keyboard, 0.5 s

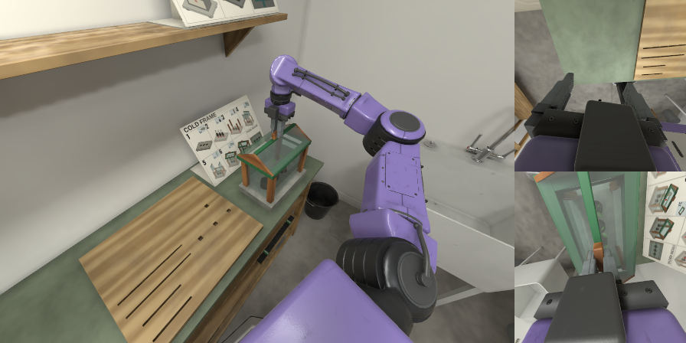R 75 395 587, -1 100 0, -76 0 65, 16. L -563 304 -65, 0 100 0, 80 0 60, 94. Base. Head -37 46. Camera 685, 0 72 70, 100 0 0

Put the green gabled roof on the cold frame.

R> d1 f2 x15
